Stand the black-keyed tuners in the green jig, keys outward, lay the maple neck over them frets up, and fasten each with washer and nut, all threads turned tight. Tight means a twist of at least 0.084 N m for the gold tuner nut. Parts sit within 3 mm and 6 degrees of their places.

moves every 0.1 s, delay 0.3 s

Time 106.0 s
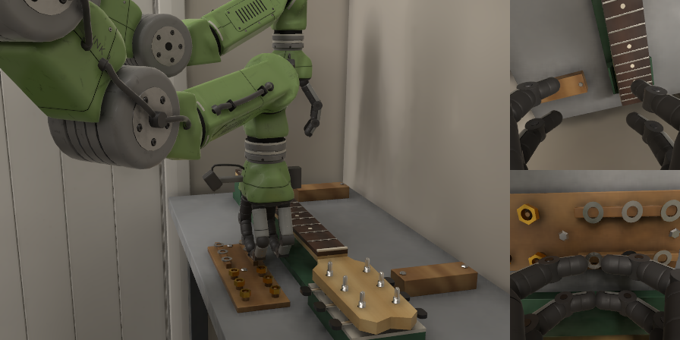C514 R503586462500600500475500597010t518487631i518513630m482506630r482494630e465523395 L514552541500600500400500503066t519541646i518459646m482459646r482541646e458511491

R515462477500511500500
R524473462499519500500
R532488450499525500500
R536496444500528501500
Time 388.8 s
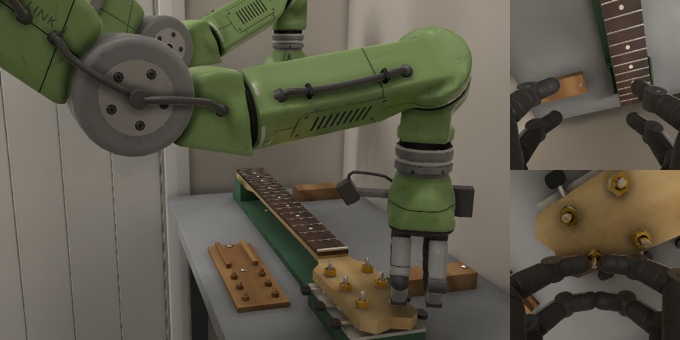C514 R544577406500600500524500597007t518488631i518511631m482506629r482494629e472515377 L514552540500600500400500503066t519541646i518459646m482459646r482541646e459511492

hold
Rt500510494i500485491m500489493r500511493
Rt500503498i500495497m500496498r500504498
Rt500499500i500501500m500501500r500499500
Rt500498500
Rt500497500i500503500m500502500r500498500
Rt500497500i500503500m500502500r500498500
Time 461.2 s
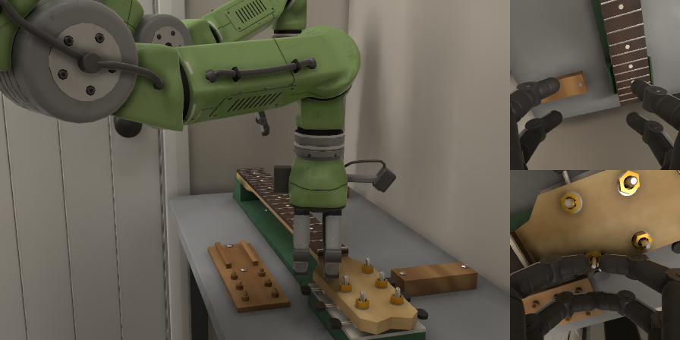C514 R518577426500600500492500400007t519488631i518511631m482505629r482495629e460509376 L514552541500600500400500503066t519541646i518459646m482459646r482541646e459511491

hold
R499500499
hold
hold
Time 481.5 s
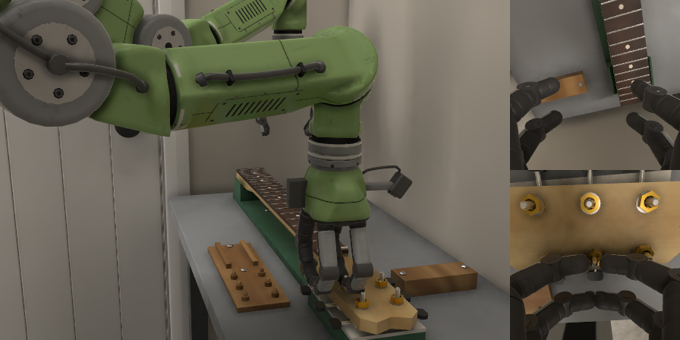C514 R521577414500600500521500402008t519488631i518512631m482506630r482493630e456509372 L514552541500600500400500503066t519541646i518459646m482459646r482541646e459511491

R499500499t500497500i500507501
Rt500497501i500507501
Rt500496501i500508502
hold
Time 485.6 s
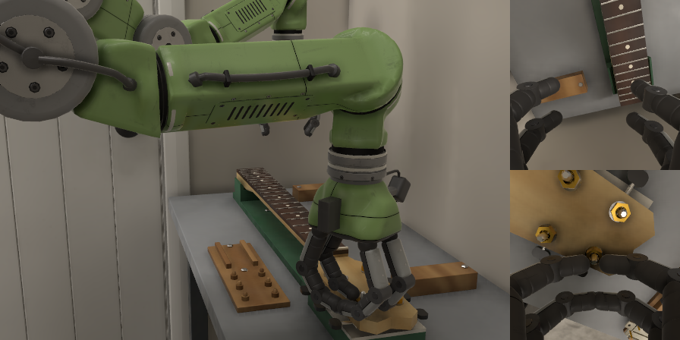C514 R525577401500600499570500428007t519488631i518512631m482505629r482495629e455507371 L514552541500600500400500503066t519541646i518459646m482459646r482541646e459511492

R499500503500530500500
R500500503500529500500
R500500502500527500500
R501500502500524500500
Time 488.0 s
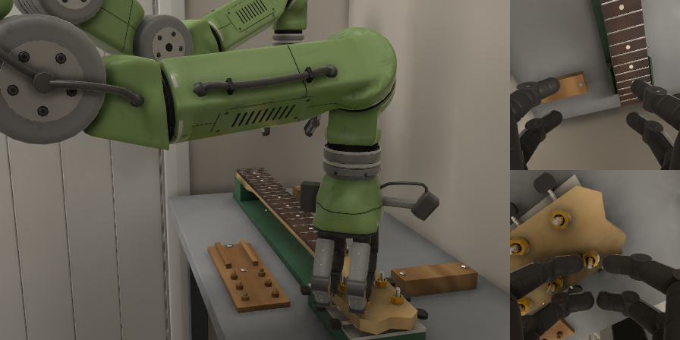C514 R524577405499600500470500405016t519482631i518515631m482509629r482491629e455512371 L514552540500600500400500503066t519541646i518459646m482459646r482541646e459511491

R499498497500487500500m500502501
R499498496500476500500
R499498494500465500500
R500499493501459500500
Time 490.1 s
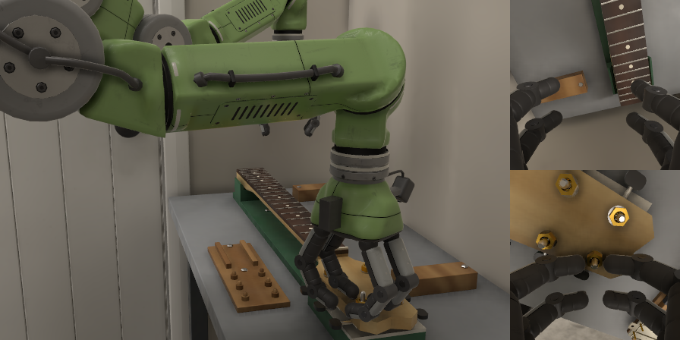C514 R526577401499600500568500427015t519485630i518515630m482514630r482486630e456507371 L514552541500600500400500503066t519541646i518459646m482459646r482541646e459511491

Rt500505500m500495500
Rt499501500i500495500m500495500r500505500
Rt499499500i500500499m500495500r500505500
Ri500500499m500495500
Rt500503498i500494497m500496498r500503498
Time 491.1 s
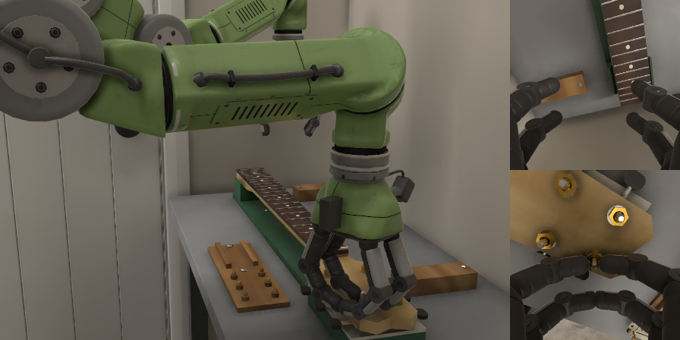C514 R526577401499600500568500427007t518488631i518511631m482505630r482494629e456507371 L514552541500600500400500503066t519541646i518459646m482459646r482541646e459511491

R498500500500506500500
R498500500500509500500
R499500500500510500500
R499500501500510500500
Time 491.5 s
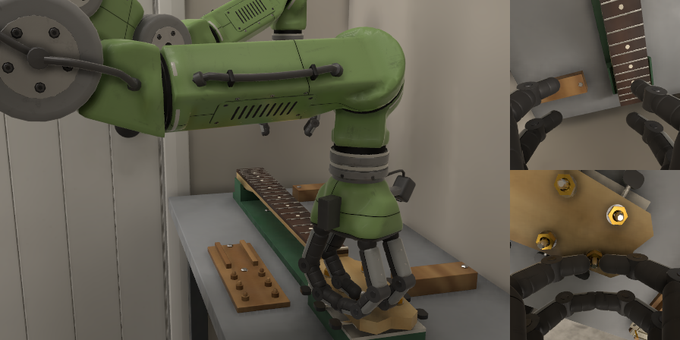C514 R526577401499600500565500424007t519489631i518512631m482505629r482495629e455507371 L514552541500600500400500503066t519541646i518459646m482459646r482541646e459511491

R499500501500510499500
R499500500500509500500
R499500500500509500500
R499500500500509500500
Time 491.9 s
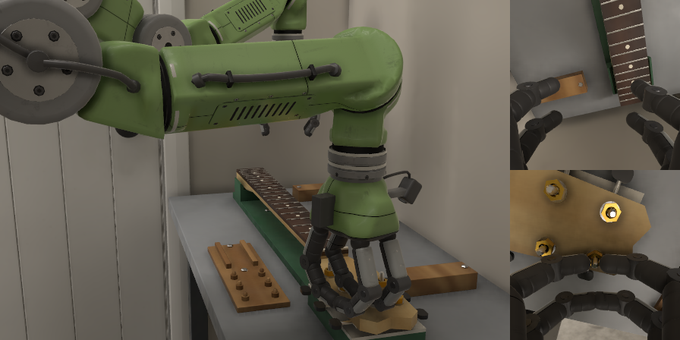C514 R525577402499600500554500416007t519489631i518512631m482505629r482495629e455508371 L514552541500600500400500503066t519541646i518459646m482459646r482541646e459511491

R499500500500508500500
R499500500500508500500
R499500500500508500500
R499500500500508500500
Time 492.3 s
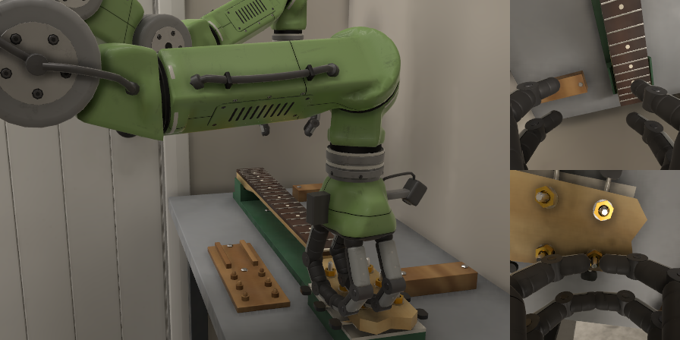C514 R525577402500600500542500409007t519489631i518512631m482505629r482495629e455509371 L514552541500600500400500503066t519541646i518459646m482459646r482541646e459511491

R499500500500507500500
R499500500500507500500
R499500500500507500500
R499500500500507500500i501473480
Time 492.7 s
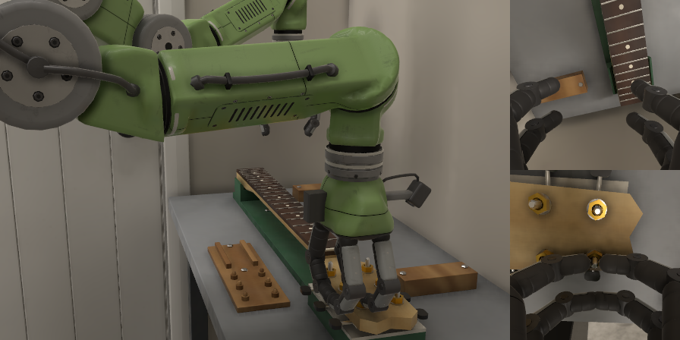C514 R525577403499600500531500405007t519489631i518512631m482505629r482495629e455509371 L514552541500600500400500503066t519541646i518459646m482459646r482541646e459511491

R499500500500507500500
R500500500500506500500i501473480
R500500500500506500500i501473480
R500500500500507500500i501473480
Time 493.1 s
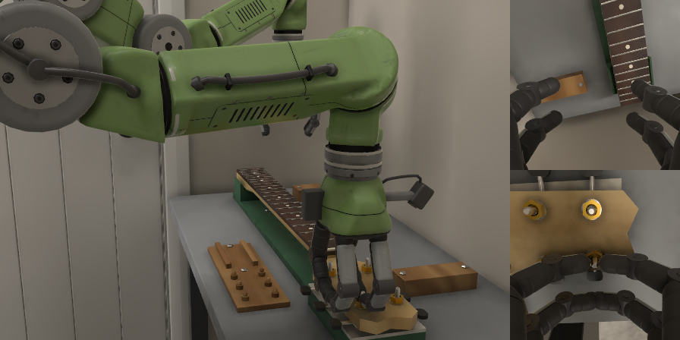C514 R525577403499600500523500403007t519489631i518512631m482505629r482495629e455509371 L514552541500600500400500503066t519541646i518459646m482459646r482541646e459511491

R500500500500505500500t499517487i501473479
Ri502473479
Ri502473479
R499500499i502473479
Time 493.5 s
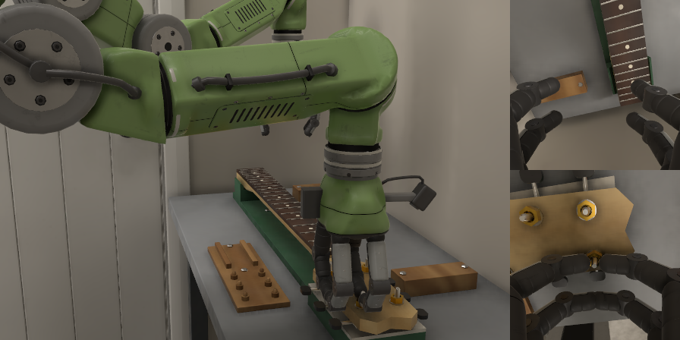C514 R524577404499600500513500401007t519489631i518512632m482505629r482495629e455510371 L514552541500600500400500503066t519541646i518459646m482459646r482541646e459511491

Ri502473479
R499500499500501500500i502473479
R499500499500503500500i502473479
R499500500500505500500i502473479
R499500500500506500500i502473479
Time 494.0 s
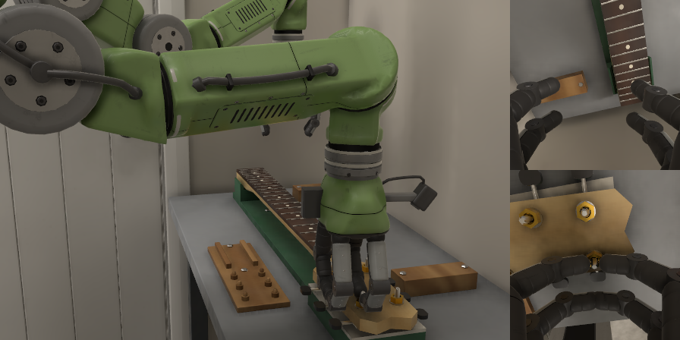C514 R525577404500600500512500401007t518489631i518512632m482505629r482495629e455510371 L514552541500600500400500503066t519541646i518459646m482459646r482541646e459511491

R499500500501507500500t500517488i502473479
R499500500500507500500i502473479
R499500500500507500500i502473479
R499501500500507500500i502473479
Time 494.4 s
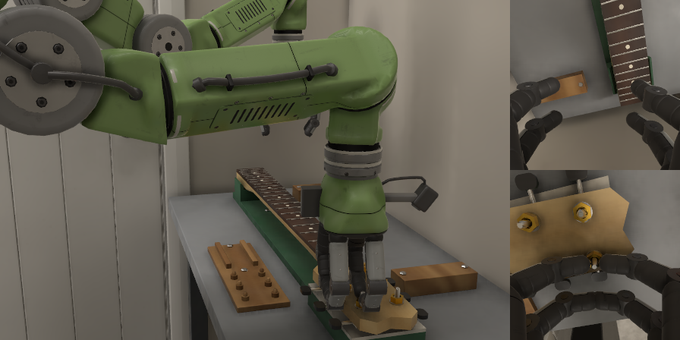C514 R525577404500600500505500400007t518489631i518512632m482505629r482495629e455510371 L514552541500600500400500503066t519541646i518459646m482459646r482541646e459511491

R499501500500507500500i502473479
R499501500500507500500i502473479
R499501500500505501500i502473479
Ri502473479
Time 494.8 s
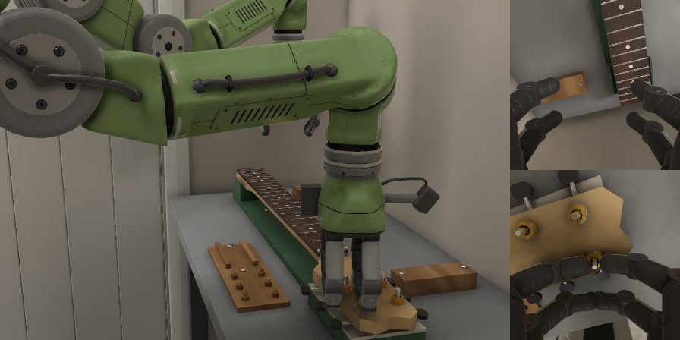C514 R525577405500600500494500400007t518489631i518512632m482505629r482495629e455511371 L514552541500600500400500503066t519541646i518459646m482459646r482541646e459511491

R499501499500501500500i502473479
Ri502473479
Ri502473479
R499501499500501500500i502473479
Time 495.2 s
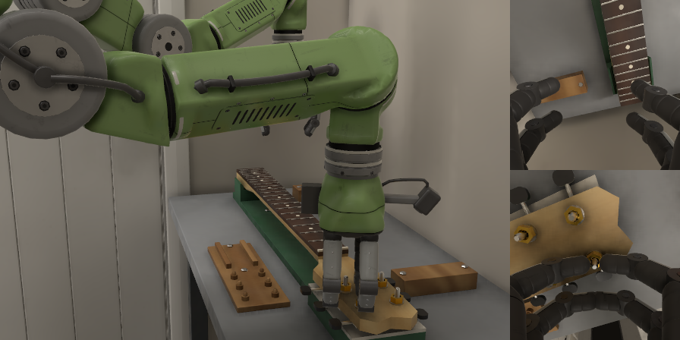C514 R525577405499600500489500401007t518489631i518512632m482505629r482495629e456511371 L514552540500600500400500503066t519541646i518459646m482459646r482541646e459511491

R499501499500502500500i502473479
R499500499500503501500i502473479
R499500500500505501500i502473479
R499501500500506500500i502473479
R499501500500506500500i502473479
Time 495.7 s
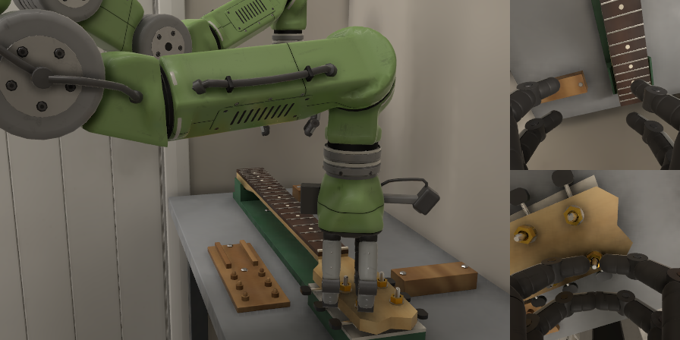C514 R525577405500600500488500401007t518489631i518512632m482505629r482495629e455511371 L514552541500600500400500503066t519541646i518459646m482459646r482541646e459511491

R499501500500505500500i502473479
R499501500500505500500i501473479
R499501500500505500500i501473479
Ri501473478
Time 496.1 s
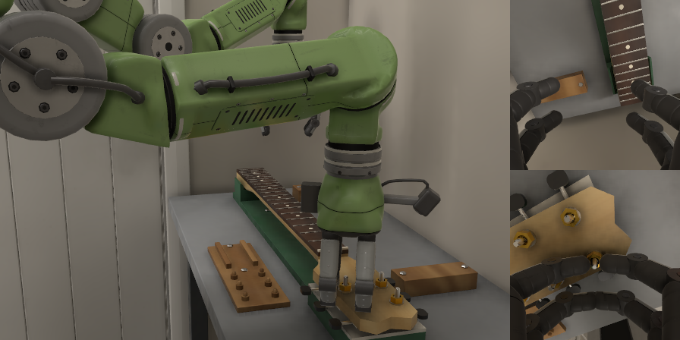C514 R525577405500600500481500402007t518489632i518512632m482505629r482495629e456511371 L514552541500600500400500503066t519541646i518459646m482459646r482541646e459511491

Ri501473478
Ri501473479
Ri501473479
Rt500509495i501484491m500488493r500512493
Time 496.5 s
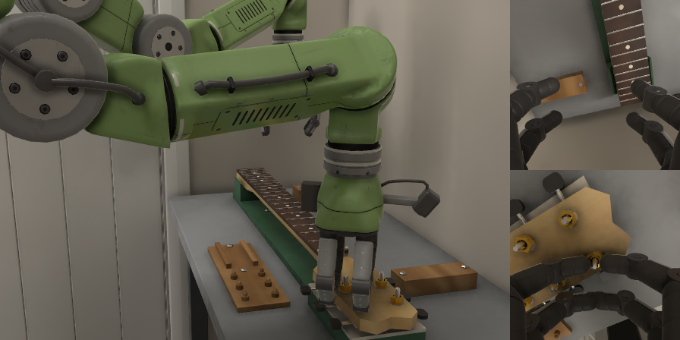C514 R525577406500600500475500403007t518489631i518512632m482505629r482495629e456511371 L514552540500600500400500503066t519541646i518459646m482459646r482541646e459511491

Rt499500500i500499500m500499500r500501500
Rt500499500i500501500m500501500r500499500
Rt500498500i500502500m500501500r500499500
R499500499t501497500i500503500m500502499r500498499
Rt500496500i500504500m500502499r500498499
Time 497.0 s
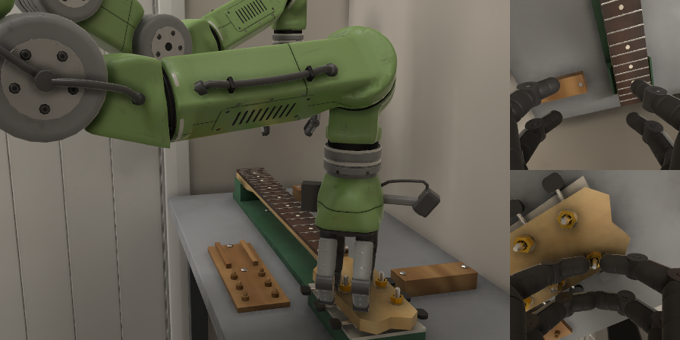C514 R525577406500600500475500403007t517488632i518512632m482506630r482494630e456511371 L514552540500600500400500503066t519541646i518459646m482459646r482541646e459511491

Rm500507500r500494500
Rt500499499i500501499r500494501
hold
Rt501501499i500499499m500503501r500497501
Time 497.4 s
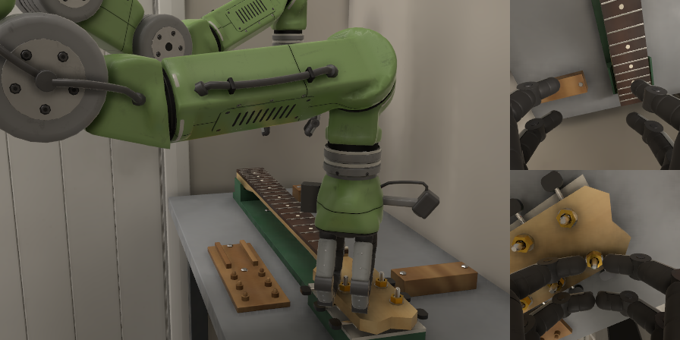C514 R525577406500600500475500403014t518485632i518515632m482508629r482492629e456511371 L514552541500600500400500503066t519541646i518459646m482459646r482541646e459511491

hold
hold
R499489499t500498500i500502500m500503500r500497500
R497477500500502500500t500492500i500508500m500508500r500491500
R489465503500511500500t500487501i500513500m500514500r500486500
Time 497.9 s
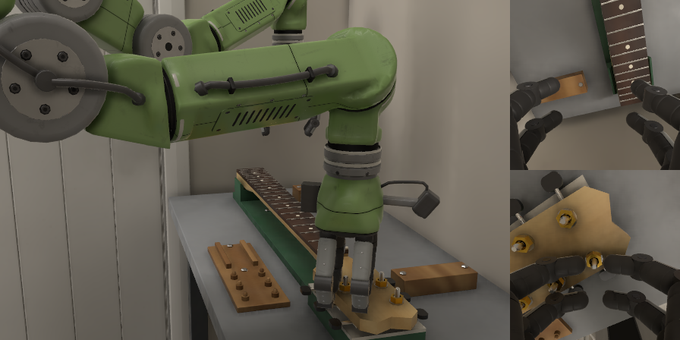C514 R525577406500600500475500403014t518485630i518515631m482514630r482486630e456511371 L514552541500600500400500503066t519541646i518459646m482459646r482541646e459511491

R479457507500523500500t500484502i500517503m500517503r500483503
R467462511500538500500t500485507i500518510m500518510r500483510
R458473514500548501500t500482515i500514514m500514514r500486514
R459481513500548501500t500484513i500515511m500515512r500485512
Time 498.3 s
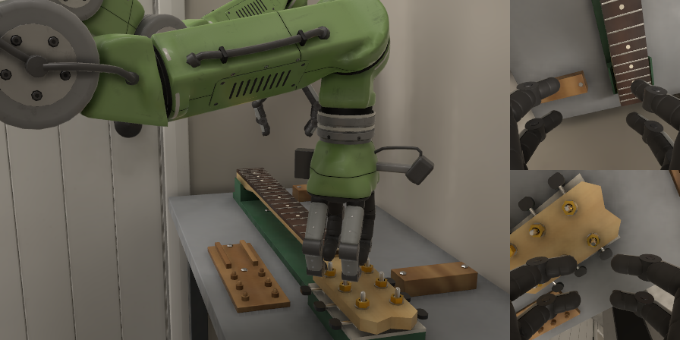C514 R522566407500600500463500407033t518475631i518524631m482524631r482476630e454509371 L514552541500600500400500503066t519541646i518459646m482459646r482541646e459511491

R465486510500542501500t500485508i500515507m500515507r500485507
R475491507500531501500
R485495504500520501500
R492498502500510501500i500502500
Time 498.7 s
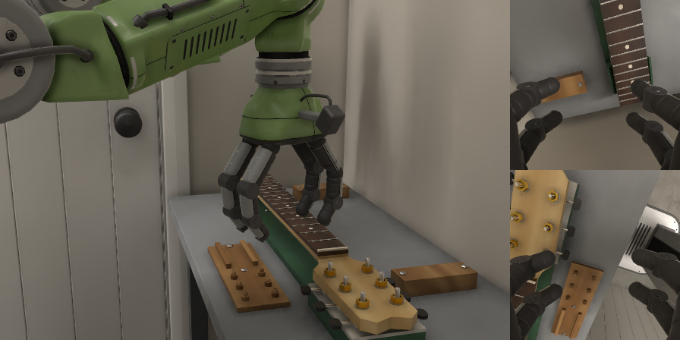C514 R507555412501600500418501443070t518456644i518542644m482542644r482458644e446507365 L514552541500600500400500503066t519541646i518459646m482459646r482541646e459511491

hold
Rr500499500
R499499499
hold
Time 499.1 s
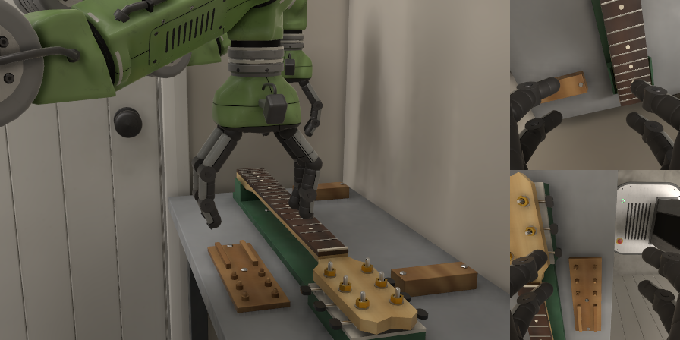C514 R500552414500600500403500474089t518447647i518553647m482553647r482448646e445508363 L514552541500600500400500503066t519541646i518459646m482459646r482541646e459511492

hold
hold
hold
hold
hold
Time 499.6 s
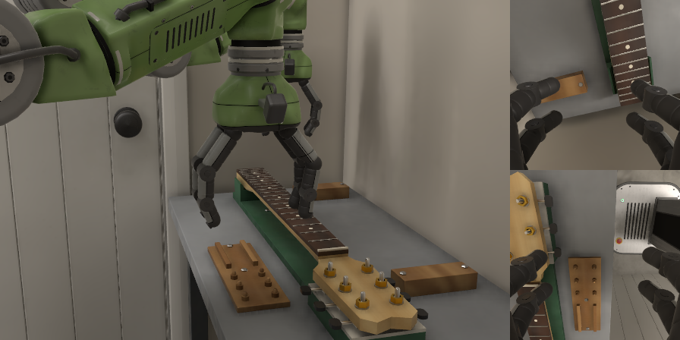C514 R500552414500600500404500474089t518448647i518553647m482553647r482447646e445508363 L514552541500600500400500503066t519541646i518459646m482459646r482541646e459511491

hold
hold
hold
hold
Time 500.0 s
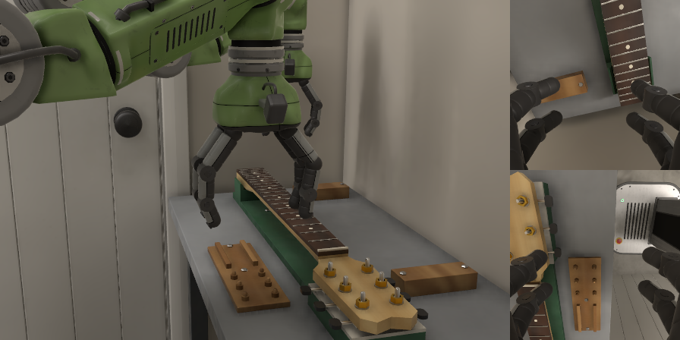C514 R500552414500600500404500474089t518448647i518553647m482553647r482447646e445508363 L514552541500600500400500503066t519541646i518459646m482459646r482541646e459511491

hold
hold
hold
hold
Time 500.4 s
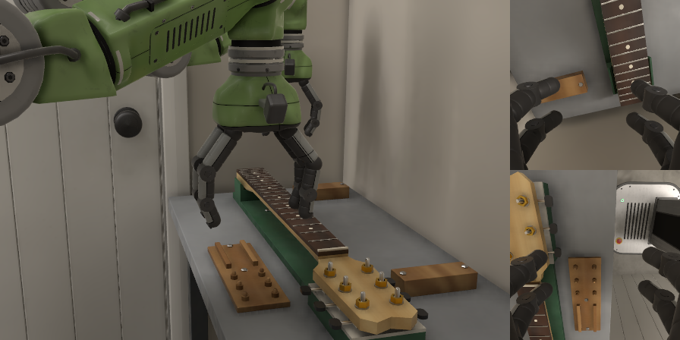C514 R500552414500600500404500474089t518448647i518553647m482553647r482447646e445508363 L514552541500600500400500503066t519541646i518459646m482459646r482541646e459511491

done
